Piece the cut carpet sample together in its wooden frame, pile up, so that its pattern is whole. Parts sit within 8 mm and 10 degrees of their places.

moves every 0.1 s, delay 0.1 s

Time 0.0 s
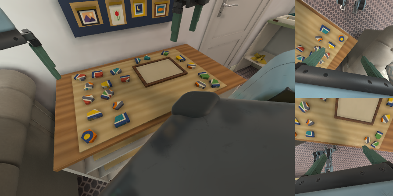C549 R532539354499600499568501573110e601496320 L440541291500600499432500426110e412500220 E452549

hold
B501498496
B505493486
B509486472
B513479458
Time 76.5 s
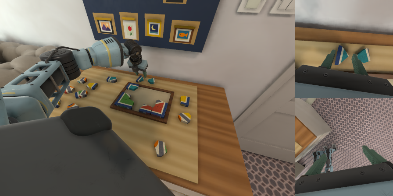C545 R623540197499600501572501431110e588497129 L492609410515594531590500456051e425552344 E543546

hold
L500505500
L500512500500500500497
L500516500
L500515501
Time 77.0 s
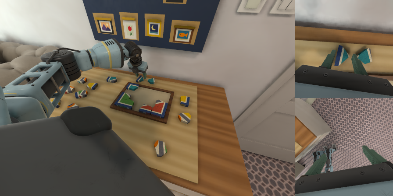C545 R623540197499600501572501431110e588497129 L492613410515594531590500456048e425552344 E543546

L500510501
L500505500500500500497
hold
L500500500500500500497
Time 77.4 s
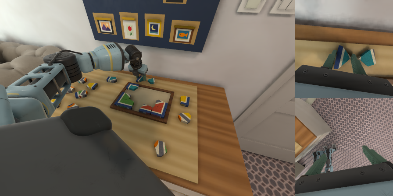C545 R623540197499600501572501431110e588497129 L492616410515594531590500456045e425554343 E543546

hold
L500499500500500500497
hold
hold
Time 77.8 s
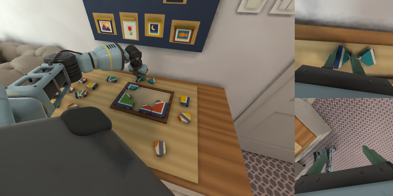C545 R623540197499600501572501431110e588497129 L492616410515594530590500456042e425554343 E543546

L500495500500500500496
L500487500500500500508e499492501
L501481497500504500500
L501480493500509500500
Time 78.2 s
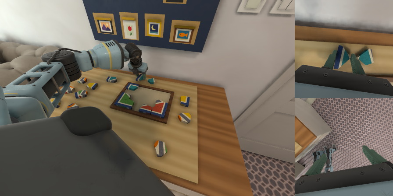C545 R623540197499600501572501431110e588497129 L492613410516594531589500455042e425553343 E543546

L502484487500517500500
L504488482500525500500
L505494476500533501500
L505498472500538501500
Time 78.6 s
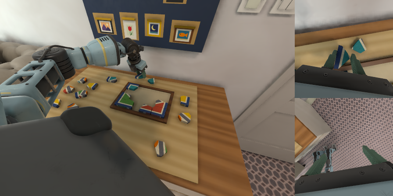C545 R623540197499600501572501431110e588497129 L493606404524594525572500431042e420550343 E543546

L506500469500541500500
L506501469500542500500
L506501470500541500500
L506502471500541500500
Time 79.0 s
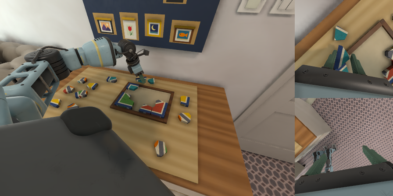C545 R623540197499600501572501431110e588497129 L496606391533594507520500402042e416550341 E543546

L505504475500535500500e504499502
L504505480500528500500
L503504487500518500500
L502503492500510500500
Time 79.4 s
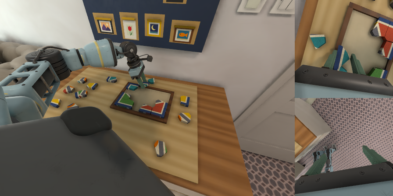C545 R623540197499600501572501431110e588497129 L497608381533594491473500404042e416550341 E543546

L501502497500505500500
L500501499
hold
hold
L500504500
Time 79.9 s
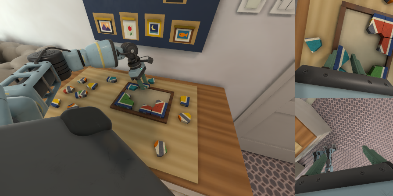C545 R623540197499600501572501431110e588497129 L498608379533594489467500406042e417551341 E543546

L500507500
L500510500
L500510501
L499507501
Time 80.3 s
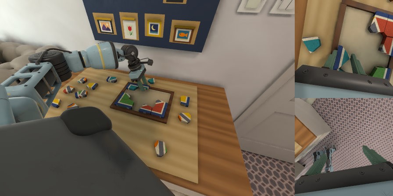C545 R623540197499600501572501431110e588497129 L498612379533594489467500406042e417552341 E543546

L498504502
hold
hold
hold
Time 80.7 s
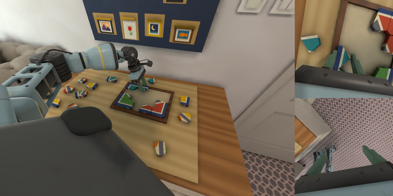C545 R623540197499600501572501431110e588497129 L497613380533594489467500406042e417553341 E543546

L500500500500500500510
L500500500500500500505
hold
hold
L500495500
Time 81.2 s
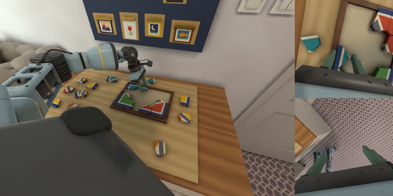C545 R623540197499600501572501431110e588497129 L497613380533594489467500406047e417553341 E543546

L500487500
L496482499500501502529
L488484499501503504500
L475489498502505506500
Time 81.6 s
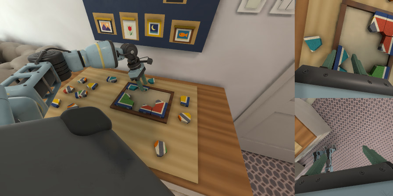C545 R623540197499600501572501431110e588497129 L497609380532594489467500406054e417551341 E543546

L462495497503508506500
L450499496503512506500
L441501495503514506500
L436501495503514506500
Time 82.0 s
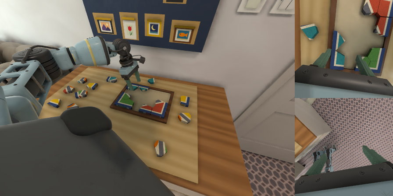C545 R623540197499600501572501431110e588497129 L481606379522597489456501410076e408548338 E543546

L434501494503515506500
L435500494504515506500
L436500495504515506500
L435500495504515506500
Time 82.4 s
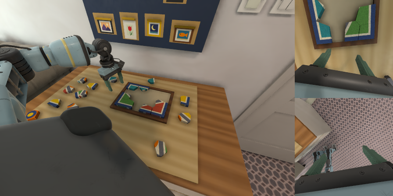C545 R623540197499600501572501431110e588497129 L454606377512599491437501422076e392544328 E543546

L435500494505515505500
L434501494505515505500e472490468
L436503495505515505500
L443505496504513504500
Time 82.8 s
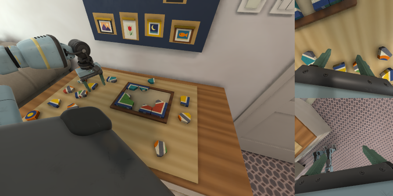C545 R623540197499600501572501431110e588497129 L426606375503600497421500438076e379539315 E543546

L454507496502510502500
L468507497501507500500
L482505499500504500500
L491503500
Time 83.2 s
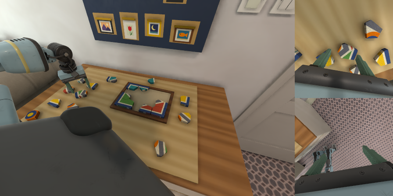C545 R623540197499600501572501431110e588497129 L406608373500600500413501451076e373535305 E543546

L497501500500501501500
hold
hold
hold
